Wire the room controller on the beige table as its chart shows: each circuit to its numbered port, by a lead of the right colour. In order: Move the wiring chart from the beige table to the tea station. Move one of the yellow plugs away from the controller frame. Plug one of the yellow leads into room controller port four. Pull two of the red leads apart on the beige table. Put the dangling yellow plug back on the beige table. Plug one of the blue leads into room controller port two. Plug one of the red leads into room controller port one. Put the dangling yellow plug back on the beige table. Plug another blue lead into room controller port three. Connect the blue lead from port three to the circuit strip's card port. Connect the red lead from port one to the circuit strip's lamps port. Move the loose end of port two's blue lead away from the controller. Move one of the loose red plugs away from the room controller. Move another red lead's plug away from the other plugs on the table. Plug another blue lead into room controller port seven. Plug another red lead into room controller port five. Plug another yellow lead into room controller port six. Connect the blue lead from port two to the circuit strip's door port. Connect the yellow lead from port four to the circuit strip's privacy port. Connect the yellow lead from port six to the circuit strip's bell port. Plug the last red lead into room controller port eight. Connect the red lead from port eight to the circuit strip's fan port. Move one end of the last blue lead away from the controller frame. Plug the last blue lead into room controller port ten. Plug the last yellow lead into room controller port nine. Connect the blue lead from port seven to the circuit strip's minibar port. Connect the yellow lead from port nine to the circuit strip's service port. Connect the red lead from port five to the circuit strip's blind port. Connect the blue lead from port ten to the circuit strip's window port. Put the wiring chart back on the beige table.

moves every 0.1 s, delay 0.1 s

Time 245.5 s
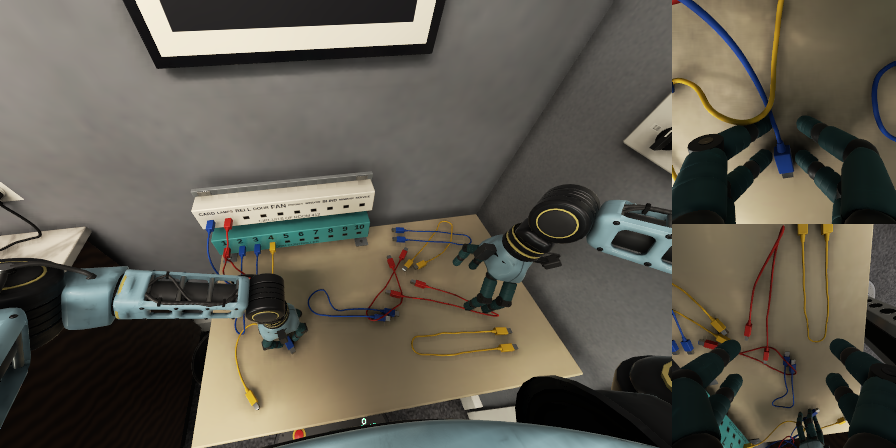C551 R567626308485599500490499401073t518457631i519546631m481546632r481454631e624552256 L468663294499600501592500540029t518523631i519478631m481479631r481521631e402574276

R460543519501506491500t500512500i500489500m500489500r500511500 L495472496499498499500t500498500i500501500
R461543519501506491500t500512500i500489500m500489500r500511500 L490464494499495499500m500501500r500499500
R465543517500506492500t500511500i500488500m500488500r500512500 L475462492498488499500
R470543514500505493500t500505500i500488500m500488500r500512500e469537535 L460464490497481498500
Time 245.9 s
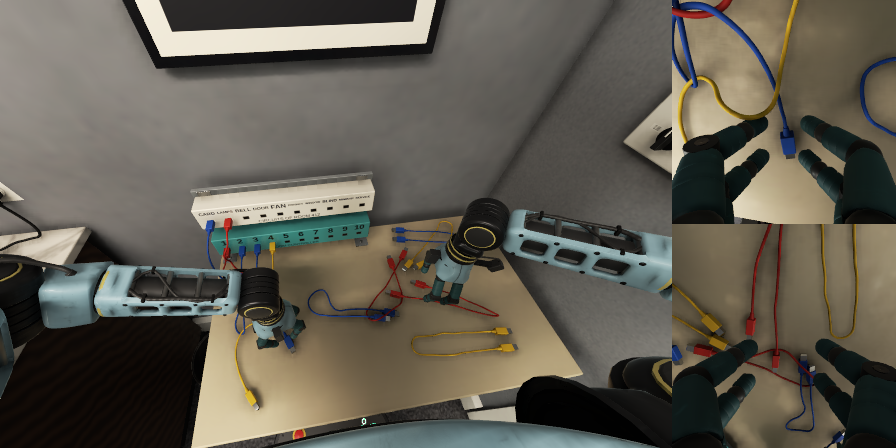C551 R554641315496600500483499401044t518473631i519533632m481534632r481467631e615569274 L466654293500600501590499544028t518522631i519478631m481478631r481522631e396569273

R480536509t500501500i500498500m500496500r500502500 L447467488496476498500
R489528504t500509498i500488497m500488497r500512497 L442470486495474497500
R497516500t500502500i500496500m500495500r500505500 L440470486495473497500
Rt500507498i500486496m500487496r500514496 L440470486495472497500
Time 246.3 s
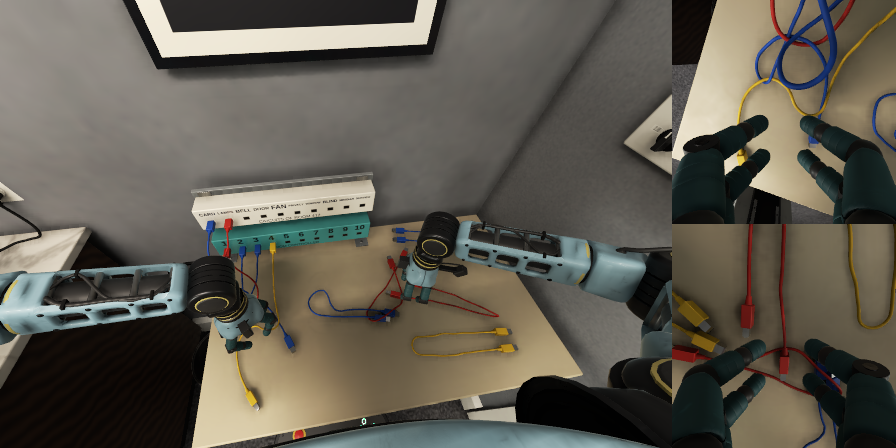C551 R548654319500600499480499402026t518480630i519522631m481522631r481477631e610577280 L449643289504600497575499566027t518522631i519478631m481479631r481521631e380561255

Rt500497501i500500501m500501501r500500501 L440471485496471497500
Ri500502501 L440471485496471496500
R500500500 L440471484496471496500
Rt500499500 L440471485497471495500
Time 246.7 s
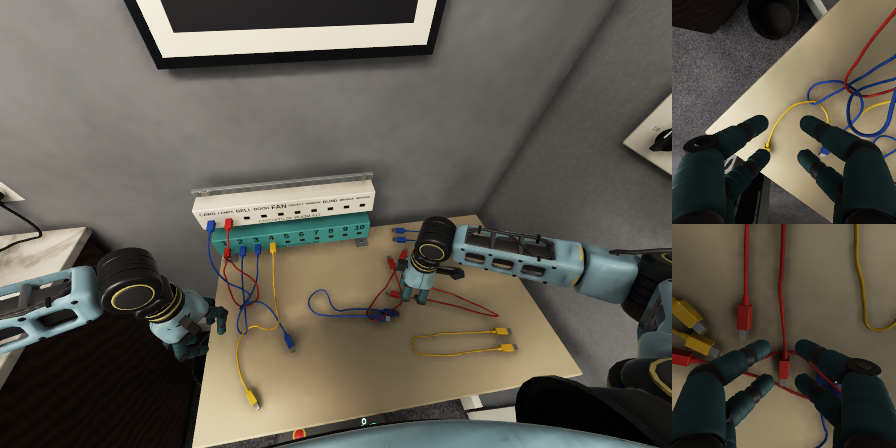C551 R548655319500600500479500402025t518479631i519520631m481520631r481480631e609577280 L429633285510599496548499588027t518522631i519478631m481479631r481521631e372556230

Rm500501500 L440471484498471495500
Rr500499500 L440471483498471495500
L440470483498471496500e512501444
L440470483499471495500
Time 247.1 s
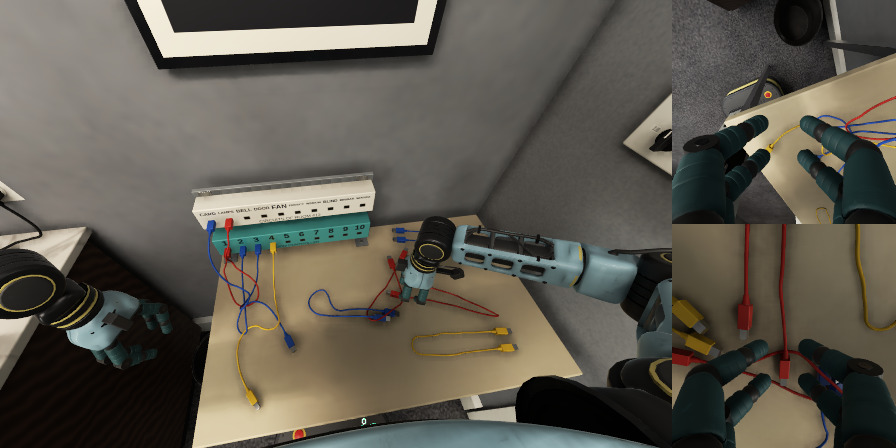C551 R548655319500600500479500402027t518479631i519521631m481522631r481479631e609577280 L408622280518598498516499599027t518522631i519478631m481479631r481521631e374554207

L441470483499471495500
L443471483500471495500
L452475485500475496500
L463480488500481497500
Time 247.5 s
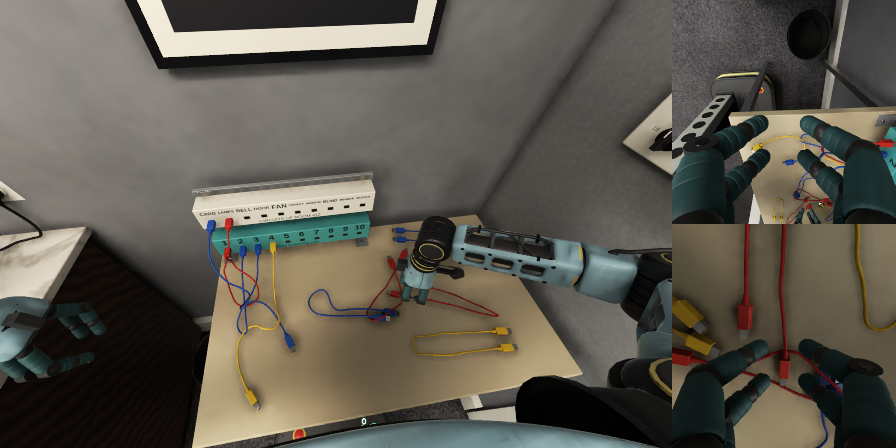C551 R548655319500600500479500402027t518479631i519521631m481522631r481479631e610577280 L389612274524597505481499598027t518522631i519478631m481479631r481521631e378555194

L478488492500488498500
L489494496
hold
hold
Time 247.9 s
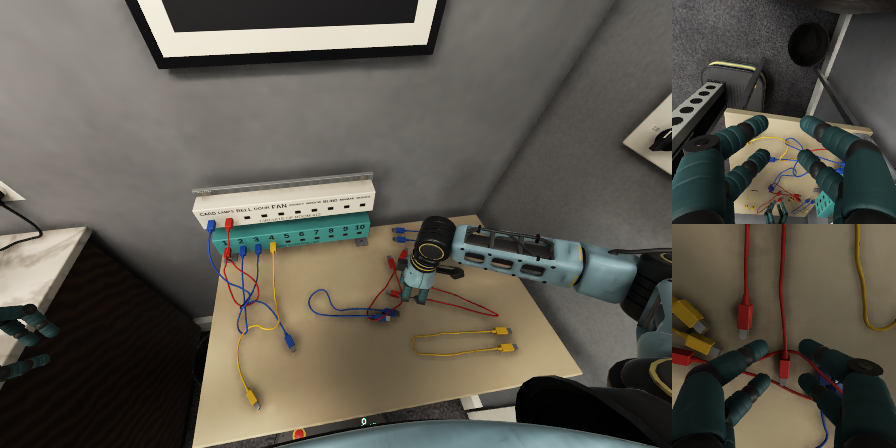C551 R548655319500600500479500402027t518479631i519521631m481522631r481479631e610577280 L381608272525596509468500595027t518522631i519478631m481479631r481521631e380555192

hold
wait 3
R502500499 L502499500
hold
hold
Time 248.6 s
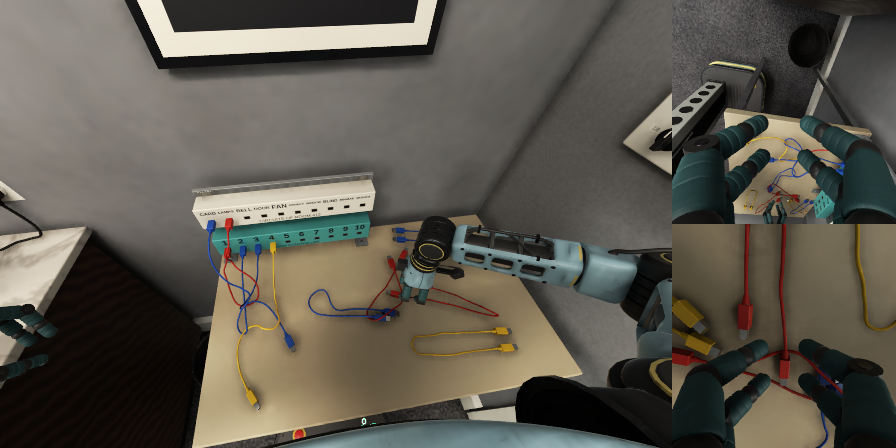C551 R548655319500600500479500402027t518479631i519521631m481522631r481479631e610577280 L381608272525596509468500595027t518522631i519478631m481479631r481521631e379555192

hold
hold
R499507499500503499500 Lt500511500i500489500m500488500r500512500
R498514499500506499500 Lt500523500i500477500m500476500r500524500
R498519498500507500500 Lt500533500i500467500m500466500r500534500
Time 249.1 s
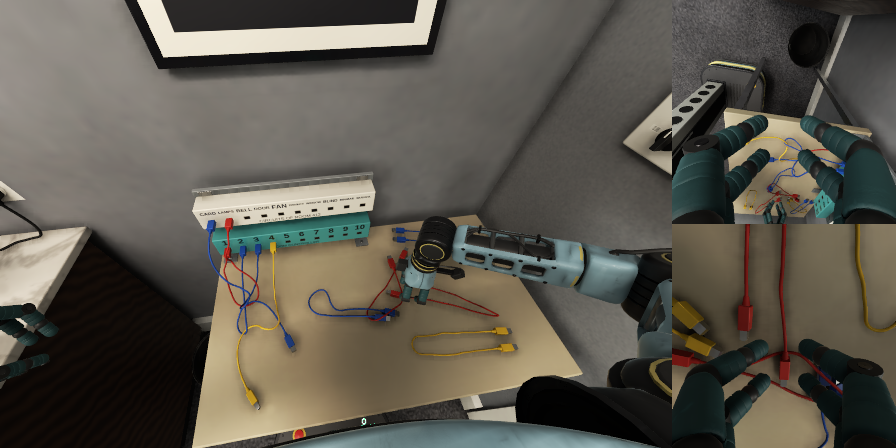C551 R548656319501600500478500403027t518479631i519521631m481522631r481479631e609578281 L381608272525596509468500595038t518528631i519473631m481473632r481527631e379555192

R499520499500505500500 Lt500533499i500465499m500465499r500535499
R500517499 Lt500522499i500475499
R500514499 Lr500513499
hold
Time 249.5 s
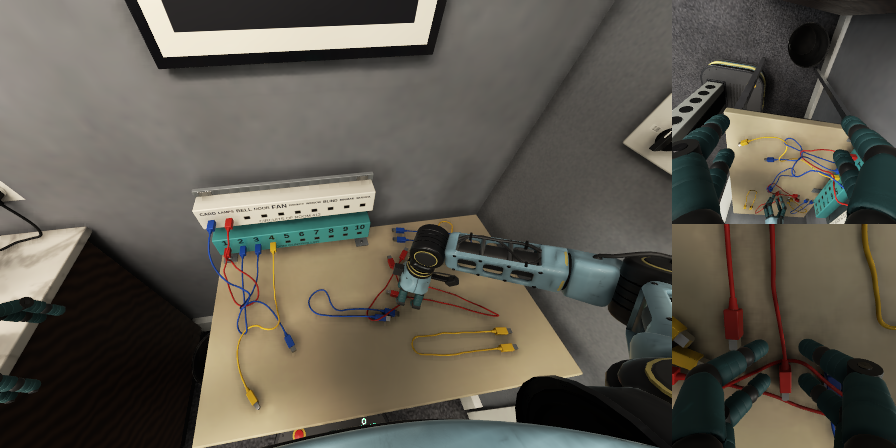C551 R547662319501600499472500404027t518479631i519521631m481522631r481479631e607581281 L381608272525596509468500595112t518565631i519437631m481437632r481563631e379555192

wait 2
R500500499
hold
Rt500504500i500495500m500495500r500505500
hold
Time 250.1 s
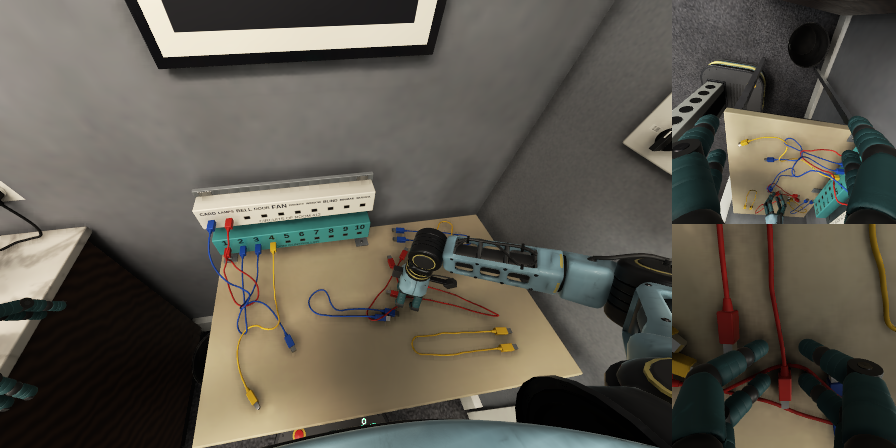C551 R547664319501600500472500404026t518479631i519521631m481522631r481479631e607581281 L381608272525596509468500595112t518566631i519434631m481434631r481566631e379555192

R501501499t500504500i500495500m500495500r500505500
Rt500504500i500495500m500495500r500505500
Rt500504500i500495500m500495500r500505500
Rt500504500i500495500m500495500r500505500
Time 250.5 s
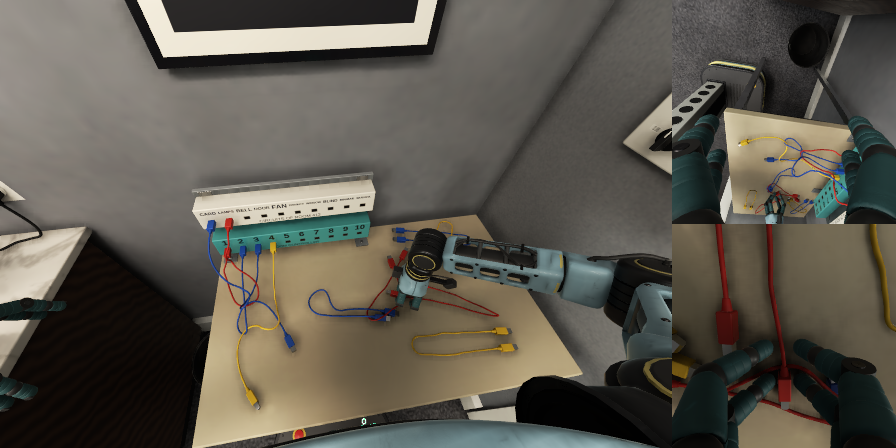C551 R547664319501600500472500404015t518484631i519515631m481515631r481485631e607581281 L381608272525596509468500595112t518566631i519434631m481434631r481566631e379555192

Rt500504500i500495500m500495500r500505500
Rt500504500i500495500m500499500r500501500
Rt500504500i500495500m500500499
Rt500505500i500495500m500500499
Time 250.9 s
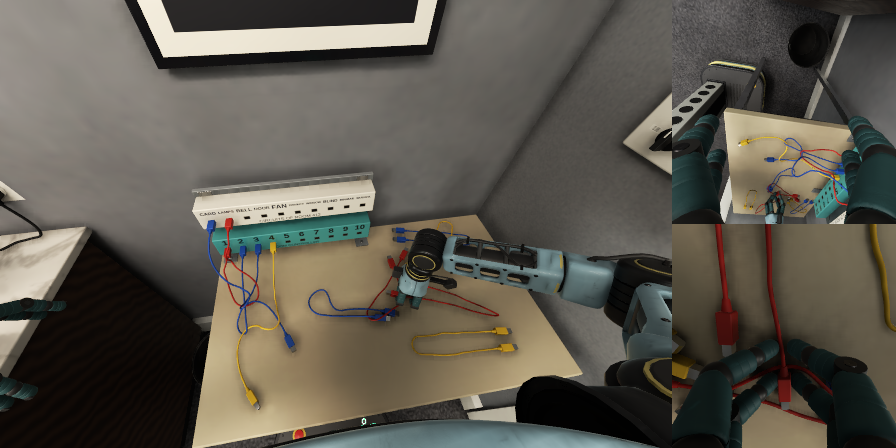C551 R547664319501600500472500404004t518489631i519509631m481514632r481487632e607581281 L381608272525596509468500595112t518566631i519434631m481434631r481566631e379555192

Rt500505500i500495500
Rt500505500i500494500
Rt500507499i500493499
Rt500507497i500490496m500492498r500509497
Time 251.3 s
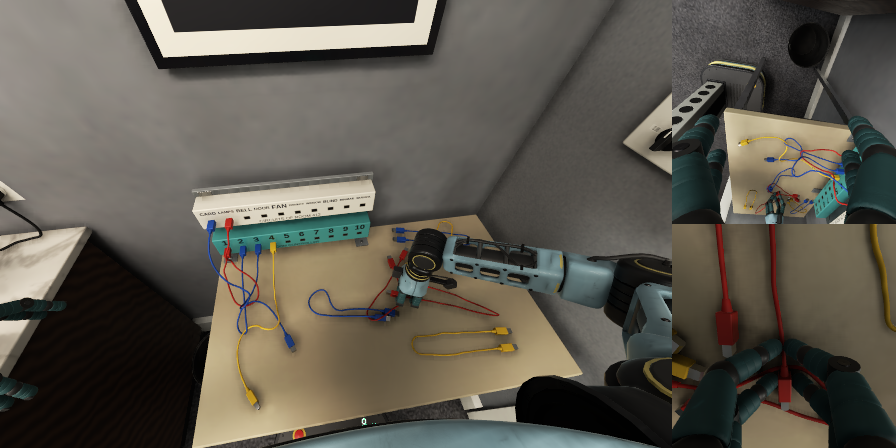C551 R547664319501600500472500404000t519491633i519507633m481514631r481487632e607581281 L381608272525596509468500595112t518566631i519434631m481434631r481566631e379555192

Rt500518490i500474484m500476488r500525487
R500500500t500527483i500462471m500464477r500537476
Rt500530480i500459466m500461472r500540471
hold
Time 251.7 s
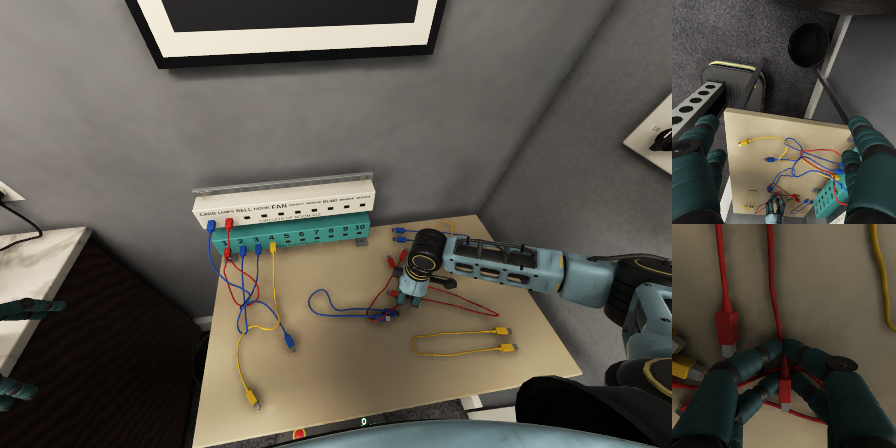C551 R547664319501600499472500404000t519492632i519505632m481512631r481490631e607581281 L381608272525596509468500595112t518566631i519434631m481434631r481566631e379555192

hold
R501496499
R502491499
R506486498
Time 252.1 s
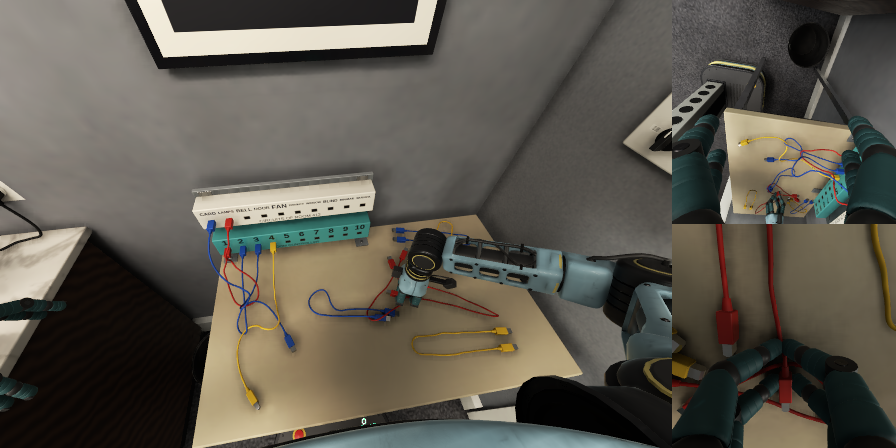C551 R547664319501600500472500404000t519492632i519505632m481512631r481490631e607581281 L381608272525596509468500595112t518566631i519434631m481434631r481566631e379555192

R513484496500499500500
R527487491500497500500
R538492487500495500500
R543499486500494500500
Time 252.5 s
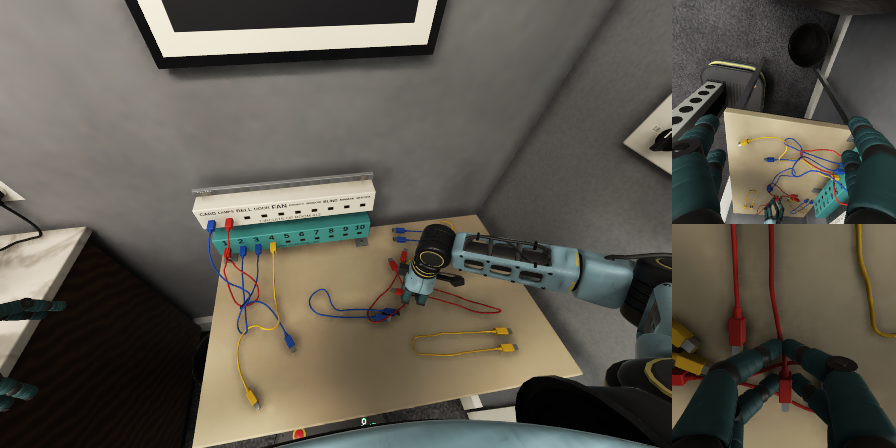C551 R553659317501600500474500403000t519492632i519505632m481512631r481490631e613575276 L381608272525596509468500595112t518566631i519434631m481434631r481566631e380555192

R540505487500495500500
R527510491500497500500
R514513495
R505512498 L500500499
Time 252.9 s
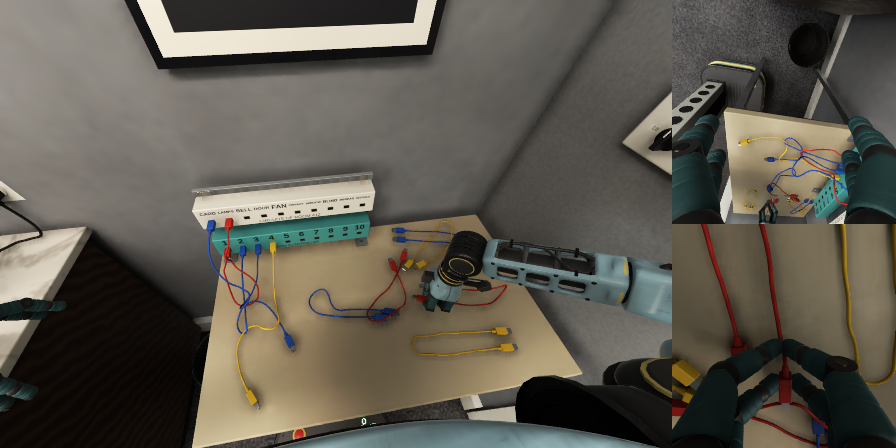C551 R564661314501600500479500402000t519492632i519505632m481512631r481490631e617571271 L381608273525596509468500595112t518566631i519434631m481434631r481566631e379555192

R502510499
hold
hold
hold
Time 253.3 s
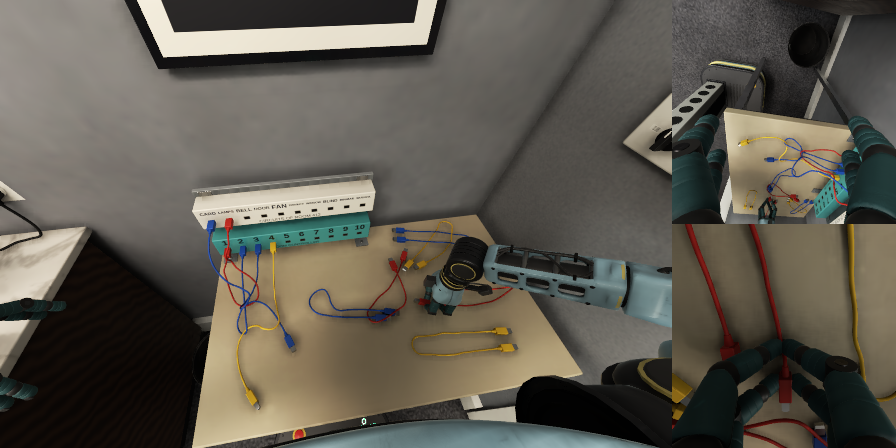C551 R565664313501600500480500402000t519492632i519505632m481512631r481490631e617572271 L381608272525596509468500595112t518566631i519434631m481434631r481566631e379555192

hold
hold
hold
Rt500528482i500462469m500463474r500537473
Rt500517490i500476483m500474485r500525485
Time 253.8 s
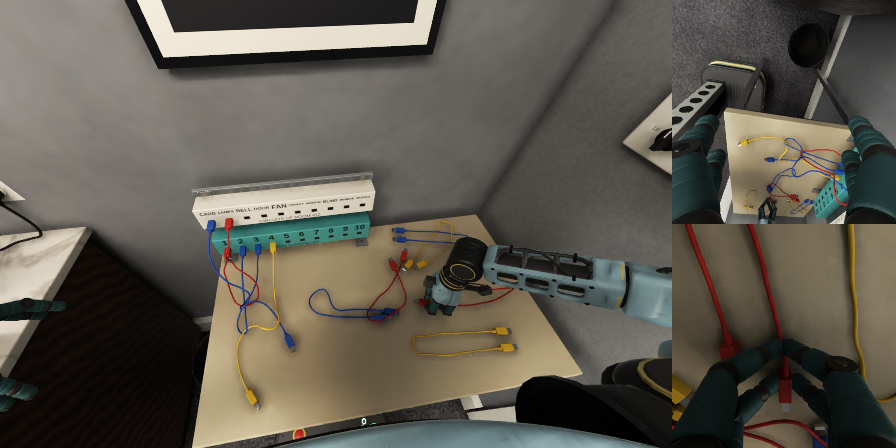C551 R565664313501600500480500402000t519492632i519505632m481512631r481490631e617572271 L381608272525596509468500595112t518566631i519434631m481434631r481566631e379555192

Rt500498497i500501496m500495497r500503497
Rt500487499i500516499m500508500r500489500
Rt500486500i500517500m500510500r500488500
Rt500487501i500516501m500510501r500488500
Rt500496500i500507500m500505500r500495500
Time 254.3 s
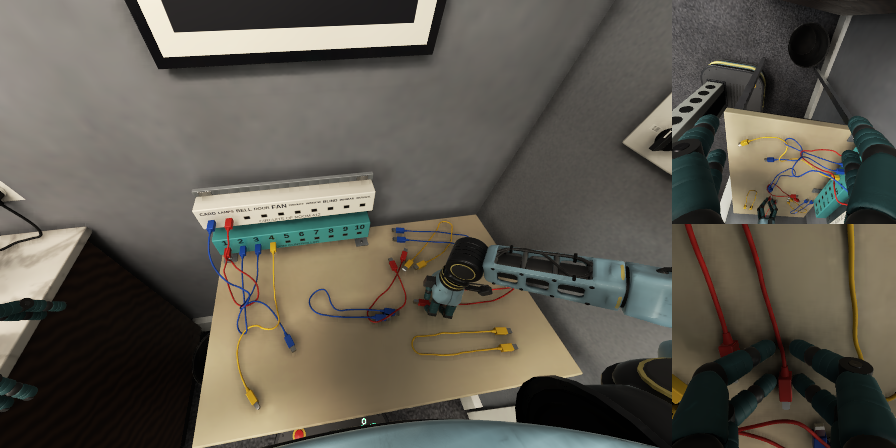C551 R565664313501600500480500402023t519480631i519519631m481519631r481480631e617572271 L381608272525596509468500595112t518566631i519434631m481434631r481566631e379555192

Ri500501500m500501500r500499500
Rt500501500r500501500
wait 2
R500499499
R500496499
R500491499
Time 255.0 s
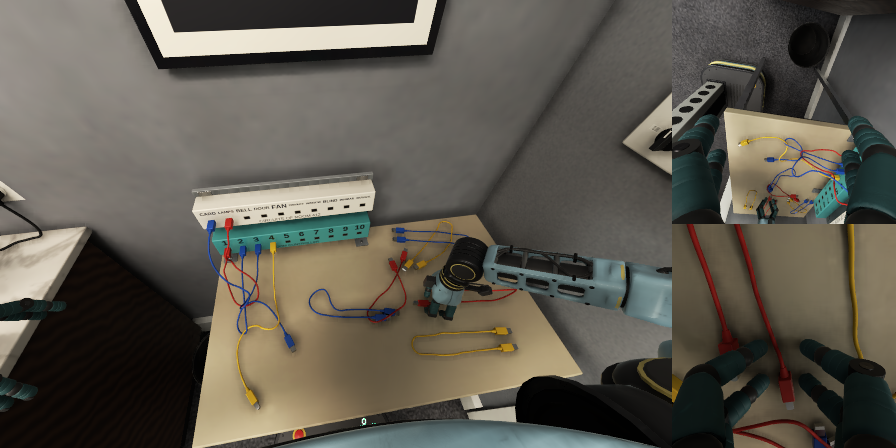C551 R565664313501600500480500402028t519478631i519522631m481522631r481478631e617572271 L381608272525596509468500595112t518566631i519434631m481434631r481566631e379555192

R500484499
R500474499500502500500
R497467502500507500500
R490466509500517501500
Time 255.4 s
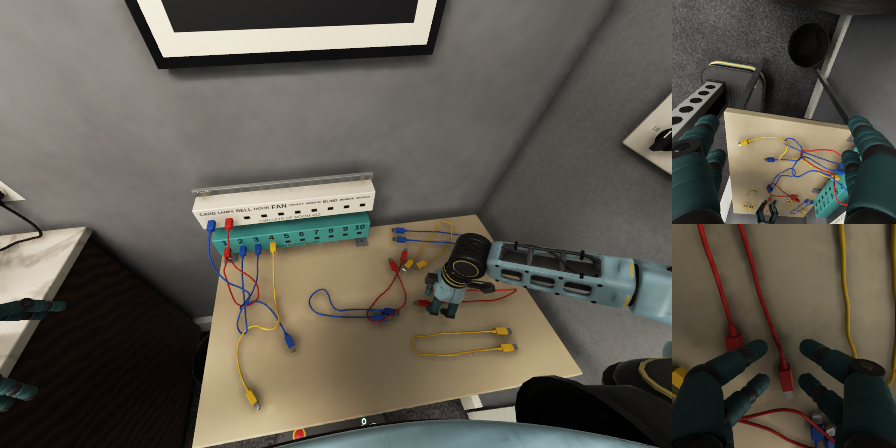C551 R565657313501600500478501402028t519478631i519522631m481522631r481478631e618568270 L381608272525596509468500595112t518566631i519434631m481434631r481566631e379555192

R483469518500527501500
R477476525499535500500
R475483528499539500500
R473490530500540500500e479515528
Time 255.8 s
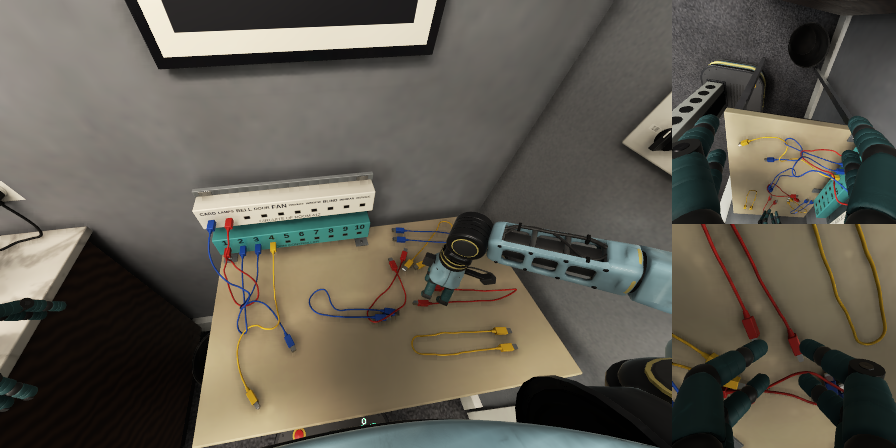C551 R559647320501600500448500414028t519478631i519522631m481522631r481478631e615571275 L381608272525596509468500595112t518566631i519434631m481434631r481566631e379555192

R472496531501541500500
R472502531501541500500
R472507530500539500500
R475512528500536500500
